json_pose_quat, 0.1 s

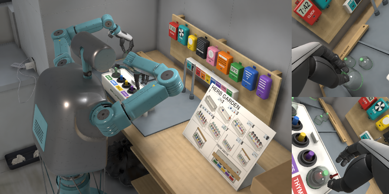R 444 71 171, 2 0 -100, 87 49 2, 44, tips 15 18 125, 23 76 125, 6 78 125. L 553 442 173, 0 1 -100, -97 25 0, 3, tips 15 -37 124, 25 -53 125, 6 -57 125. Base. Camera -351 -1320 1193, 42 71 -57, 86 -50 1
{"right": {"position": [0.444, 0.071, 0.171], "rotation": [0.009, 0.505, 0.863, 0.004], "gripper": 0.044, "thumb": [0.015, 0.018, 0.125], "index": [0.023, 0.076, 0.125], "middle": [0.006, 0.078, 0.125]}, "left": {"position": [0.553, 0.442, 0.173], "rotation": [0.004, -0.613, 0.790, 0.001], "gripper": 0.003, "thumb": [0.015, -0.037, 0.124], "index": [0.025, -0.053, 0.125], "middle": [0.006, -0.057, 0.125]}, "base": [0.000, 0.000, 0.000]}

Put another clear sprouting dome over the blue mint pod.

{"right": {"position": [0.479, 0.047, 0.203], "rotation": [0.005, 0.532, 0.847, 0.004], "gripper": 0.045, "thumb": [0.015, 0.017, 0.125], "index": [0.023, 0.077, 0.125], "middle": [0.006, 0.077, 0.125]}, "left": {"position": [0.524, 0.402, 0.198], "rotation": [0.000, -0.542, 0.841, -0.001], "gripper": 0.000, "thumb": [0.016, -0.047, 0.121], "index": [0.023, -0.048, 0.123], "middle": [0.005, -0.051, 0.122]}}
